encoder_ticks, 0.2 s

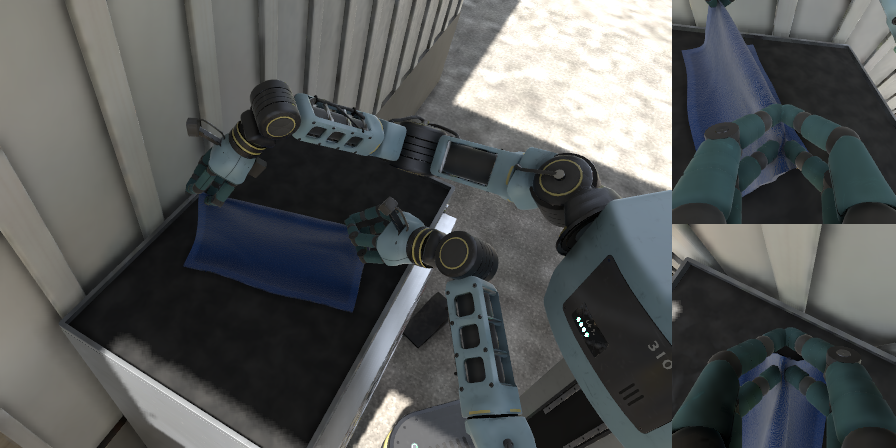R joints 50 55 -20 84 51 -85 113, 615 -467 126, 57 -10 -82, -28 -96 -8, 0, tips 19 -3 131, 19 6 133, -19 8 129, -19 -8 129. L joints 72 -16 -82 90 -147 59 -29, 367 -329 128, 40 -75 -53, -80 -57 20, 0, tips 19 3 130, 19 -6 132, -19 -11 131, -19 7 131. Torso joints 732. Camera 618 143 793, -25 -57 -78, -95 28 10
2611,2670,1815,3003,2623,1081,3330,0,19,-3,131,19,6,133,-19,8,129,-19,-8,129,2871,1870,1120,3074,370,2720,1723,0,19,3,130,19,-6,132,-19,-11,131,-19,7,131,732

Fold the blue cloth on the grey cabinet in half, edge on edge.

2702,2623,1823,2917,2691,1087,3191,0,19,26,110,19,-39,93,-19,-29,100,-19,29,100,2897,1866,1164,3048,403,2682,1795,0,19,-26,109,19,36,94,-19,33,96,-19,-35,96,732
